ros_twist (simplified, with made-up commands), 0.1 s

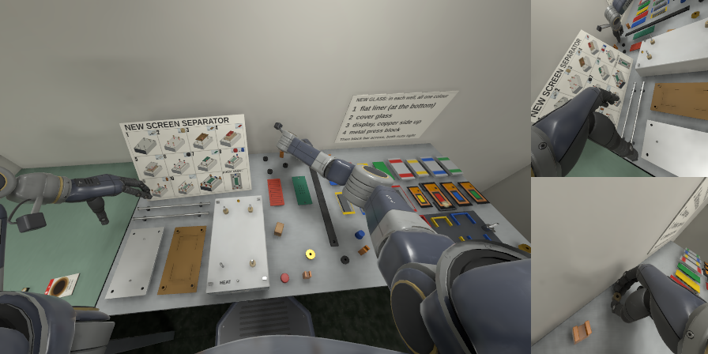R 714 -230 15, 29 1 -96, 41 -90 11, 18, tips 16 33 123, 23 65 125, 6 66 125, -10 40 66, -21 39 59. L 391 360 173, 0 0 -100, -64 77 0, 96, tips 15 12 123, 21 -106 124, 4 -106 125, -13 -107 122, -28 -104 102. Base. Head -6 52. Camera 108 -6 622, 62 -6 -78, -10 -99 0

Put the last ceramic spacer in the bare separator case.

right_twist: {linear: {x: 0.000, y: 0.000, z: 0.000}, angular: {x: 0.00, y: 0.00, z: 0.00}}
right_gripper: {position: 0.023}
right_thumb: {thumb_x: 0.001, thumb_y: 0.066, thumb_z: 0.007}
right_index: {index_x: 0.007, index_y: -0.045, index_z: 0.006}
right_middle: {middle_x: 0.000, middle_y: -0.047, middle_z: 0.000}
right_ring: {ring_x: 0.000, ring_y: 0.000, ring_z: 0.000}
right_little: {little_x: 0.000, little_y: 0.000, little_z: 0.000}
left_twist: {linear: {x: 0.000, y: 0.000, z: 0.000}, angular: {x: 0.00, y: 0.00, z: 0.00}}
left_gripper: {position: 0.096}
left_thumb: {thumb_x: 0.000, thumb_y: 0.000, thumb_z: 0.000}
left_index: {index_x: 0.000, index_y: 0.000, index_z: 0.000}
left_middle: {middle_x: 0.000, middle_y: 0.000, middle_z: 0.000}
left_ring: {ring_x: 0.000, ring_y: 0.000, ring_z: 0.000}
left_little: {little_x: 0.000, little_y: 0.000, little_z: 0.000}
cmd_vel: {linear: {x: 0.000, y: 0.000}, angular: {z: 0.00}}
head: {pan: 0.00, tilt: 0.00}
